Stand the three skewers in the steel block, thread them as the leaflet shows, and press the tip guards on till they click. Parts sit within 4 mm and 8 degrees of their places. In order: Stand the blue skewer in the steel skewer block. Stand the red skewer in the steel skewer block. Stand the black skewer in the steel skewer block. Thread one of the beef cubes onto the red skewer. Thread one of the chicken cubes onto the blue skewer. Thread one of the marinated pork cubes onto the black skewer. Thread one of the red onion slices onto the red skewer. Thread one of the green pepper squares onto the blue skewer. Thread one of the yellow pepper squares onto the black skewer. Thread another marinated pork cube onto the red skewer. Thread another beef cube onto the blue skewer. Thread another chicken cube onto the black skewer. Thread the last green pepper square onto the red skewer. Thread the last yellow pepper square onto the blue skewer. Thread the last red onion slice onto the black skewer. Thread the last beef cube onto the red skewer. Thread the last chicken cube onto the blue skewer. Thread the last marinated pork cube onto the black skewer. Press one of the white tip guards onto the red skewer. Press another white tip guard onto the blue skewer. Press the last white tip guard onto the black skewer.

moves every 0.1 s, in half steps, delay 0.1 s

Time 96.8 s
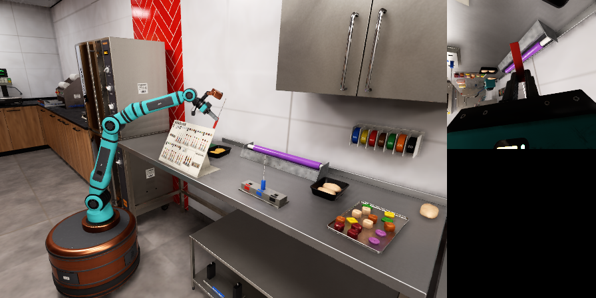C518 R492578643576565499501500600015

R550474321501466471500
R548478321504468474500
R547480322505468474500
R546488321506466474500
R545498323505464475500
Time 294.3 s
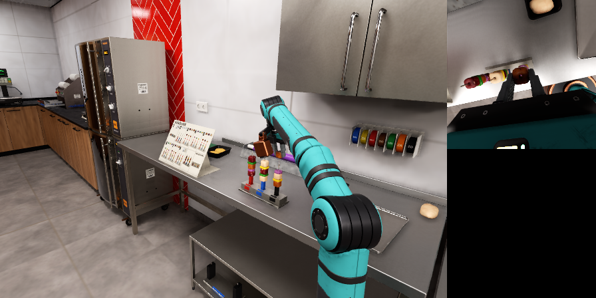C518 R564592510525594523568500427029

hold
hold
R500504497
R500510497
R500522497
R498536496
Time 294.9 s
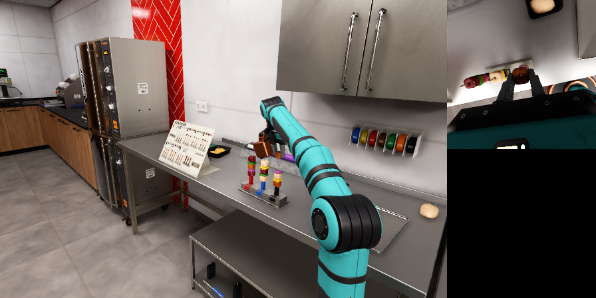C518 R563593510525594523568500427029

R499556494
R499574494
R499572497
R499558497
R499536497
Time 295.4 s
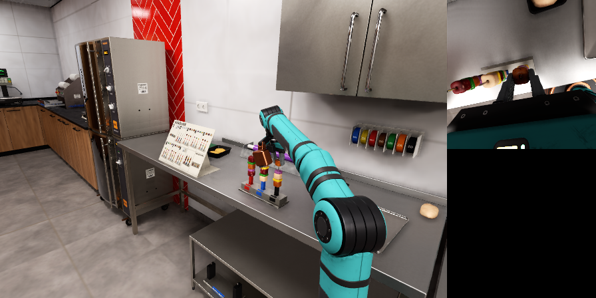C518 R563604510525594523568500427029

hold
hold
hold
hold
hold
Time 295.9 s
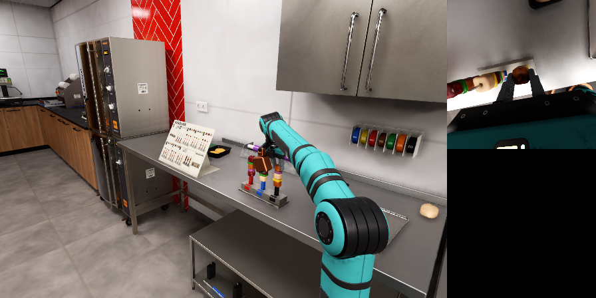C518 R563608510525594523568500427029

R498496496500500500511
hold
hold
hold
R496494492
R487490484
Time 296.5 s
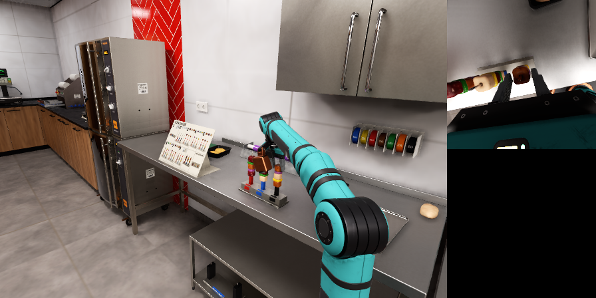C518 R563608510525594523568500427040

R477482467500508500496
R469476447500518500500
R476478423500536500500
R492488399500554500500
R518498373499572502500
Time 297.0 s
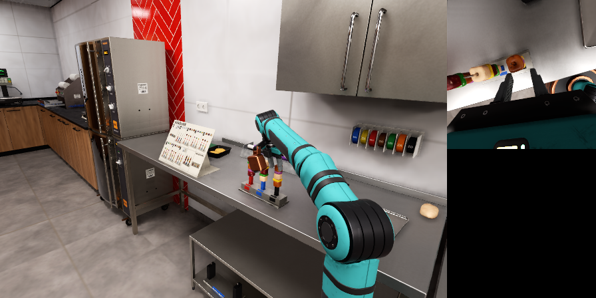C518 R559605500528594519557500418036

R536508348499582502500
R553516332499588502500
R561522322499592502500
R568528322500594502500
R571532325498594502500
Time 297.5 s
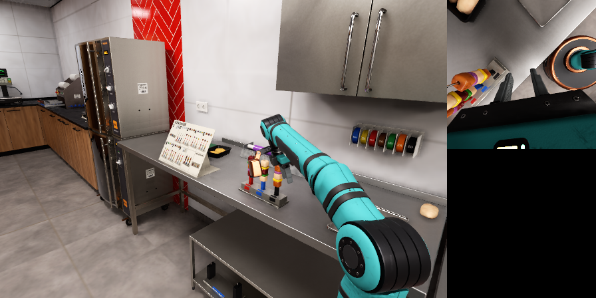C518 R568608471533594502505501400036

R576538329498594502500
R579544332498594502500
R580546342501590502500
R578546357501584502500
R566540383501570502500
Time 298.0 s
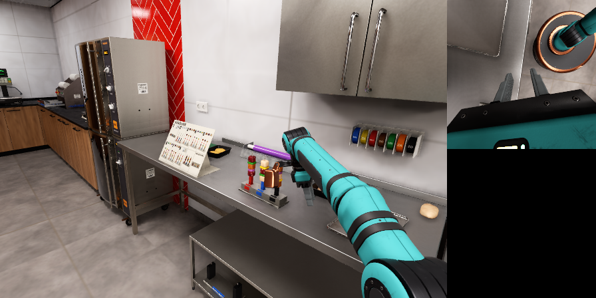C518 R582616443528595486453500412036

R550532412498552501500
R532520444500534500500
hold
hold
hold
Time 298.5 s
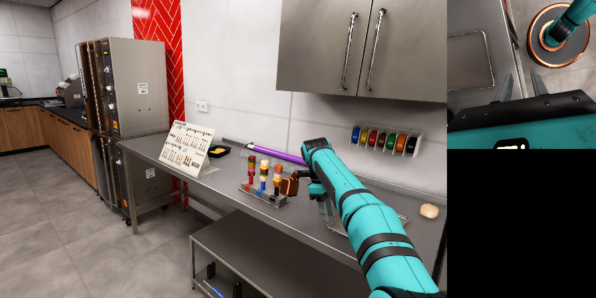C518 R590621430522595478429500429036

R500500497
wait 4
R497500500
hold
hold
B500501500
R498498499 B499503500
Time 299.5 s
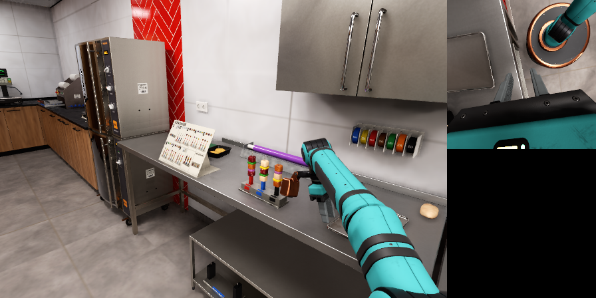C518 R590621429522595478429500430036

B499507500
B498511500
B497515500
B496519500
B495523500
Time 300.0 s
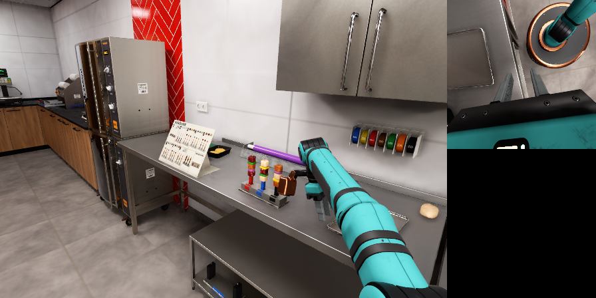C518 R587621432522595478429500430036

B494527500
B494531500
B493535500
B492538500
B491542500
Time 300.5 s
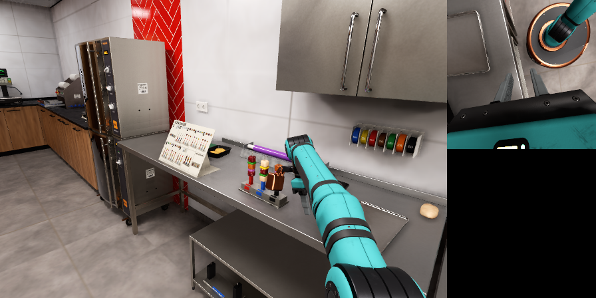C518 R578621442522595478429500430036

B491545500
B490549500
B489551500
B489555500
B489557500
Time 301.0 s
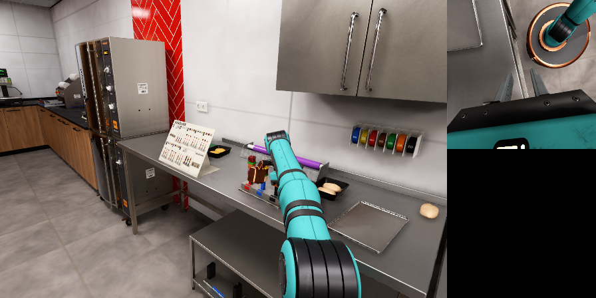C518 R561621459522595478429500430036

B488561500
B487563500
B486566500
B486568501
B486570501
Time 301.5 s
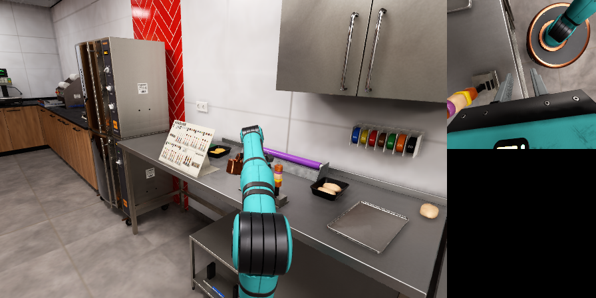C518 R537621483522595478429500430036

B485572500
B485574500
B484576500
B484577500
B484578500
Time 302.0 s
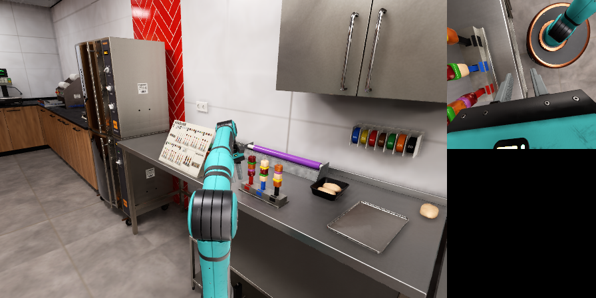C518 R511621510522595478429500430036

B484580500
B484581500
B483582500
B483581500
B483582500
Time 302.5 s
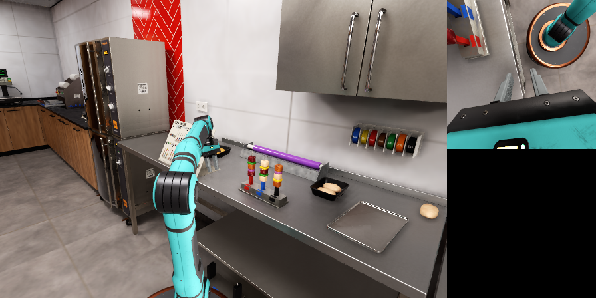C518 R485621536522595478429500430036

B483582500
B483583500
B483582500
B484581500
B484580501
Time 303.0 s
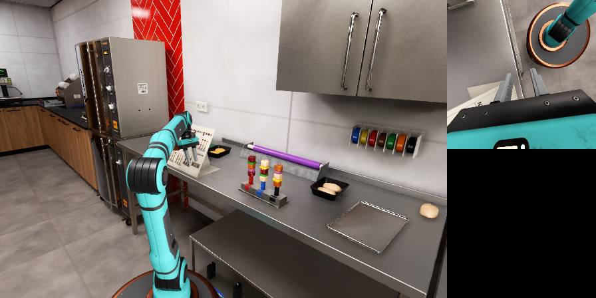C518 R453621569522595478429500430036

B484580501
B484579500
B484578500
B484576500
B484575500
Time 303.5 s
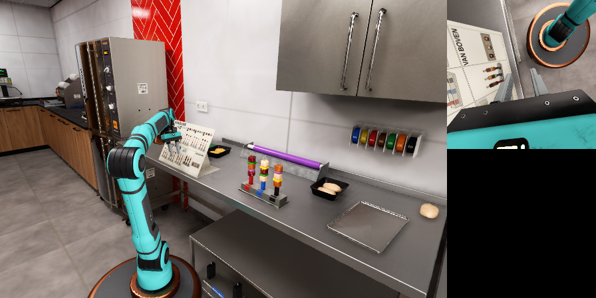C518 R428621594522595478429500430036

B485573500
B486571500
B486569500
B486566500
B487564500
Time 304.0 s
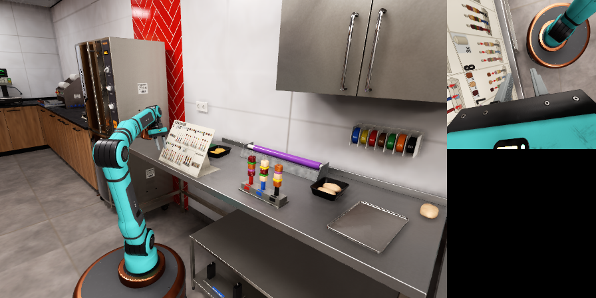C518 R400621623522595478429500429036

B488561500
B488559500
B488556500
B489553500
B490549500
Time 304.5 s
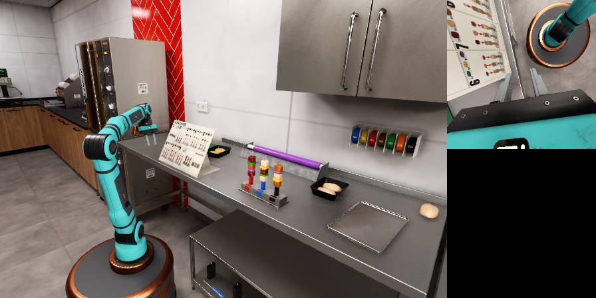C518 R378621644522595478429500429036

B491546500
B491543500
B492539500
B493535500
B494532500
